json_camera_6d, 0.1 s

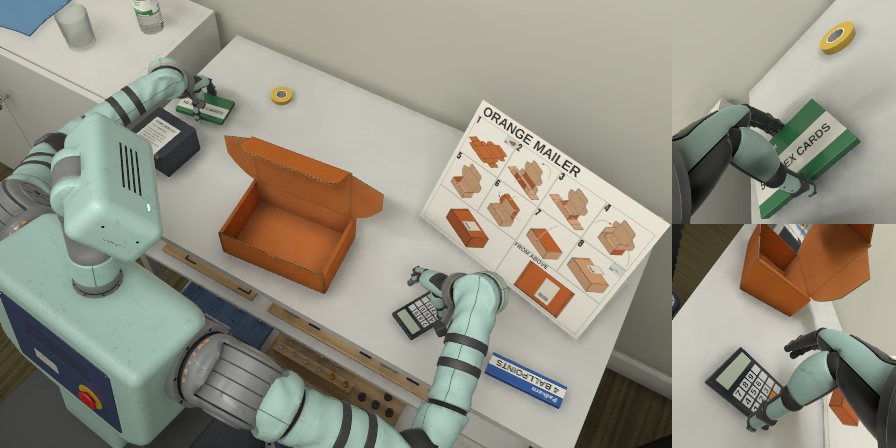R 179 150 1301, -1 54 84, -53 -72 45, 81, tips 13 -10 103, 17 89 104, 3 89 105. L -328 -297 1656, 0 54 84, -35 79 -50, 72, tips 13 1 105, 17 -83 106, 3 -83 106. Base. Camera 1989, 0 -55 -84
{"right": {"position": [0.179, 0.150, 1.301], "rotation": [-0.847, 0.442, -0.295, -0.532, -0.716, 0.452], "gripper": 0.081, "thumb": [0.013, -0.010, 0.103], "index": [0.017, 0.089, 0.104], "middle": [0.003, 0.089, 0.105]}, "left": {"position": [-0.328, -0.297, 1.656], "rotation": [0.937, 0.296, -0.187, -0.350, 0.789, -0.505], "gripper": 0.072, "thumb": [0.013, 0.001, 0.105], "index": [0.017, -0.083, 0.106], "middle": [0.003, -0.083, 0.106]}, "base": [0.000, 0.000, 0.000]}

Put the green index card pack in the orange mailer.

{"right": {"position": [0.179, 0.150, 1.301], "rotation": [-0.847, 0.442, -0.295, -0.532, -0.716, 0.452], "gripper": 0.081, "thumb": [0.013, -0.010, 0.104], "index": [0.017, 0.089, 0.104], "middle": [0.003, 0.090, 0.105]}, "left": {"position": [-0.334, -0.311, 1.618], "rotation": [0.934, 0.303, -0.191, -0.358, 0.786, -0.504], "gripper": 0.057, "thumb": [0.014, -0.014, 0.106], "index": [0.017, -0.072, 0.108], "middle": [0.003, -0.078, 0.106]}, "base": [0.000, 0.000, 0.000]}
